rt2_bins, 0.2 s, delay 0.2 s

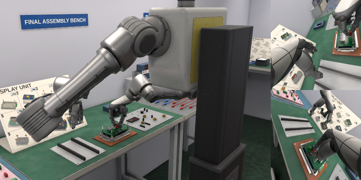R 397 26 881, 4 2 -100, 82 57 4, 1, tips 17 38 134, 18 61 136, 7 49 68, -11 47 60. L 506 180 909, 0 0 -100, -64 77 0, 84, tips 11 -1 133, 26 -101 135, 7 -101 135, -11 -43 71. Base. Camera -498 898 1418, 64 -72 -28, -75 -66 0

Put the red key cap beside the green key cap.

0 128 128 128 128 128 128 255 128 128 128 128 128 128 128 128 128 128 128 128 128 128 128 128 128 128 49 128 128 128 128 128 128 128 128 128 128 128 128 128 128 128
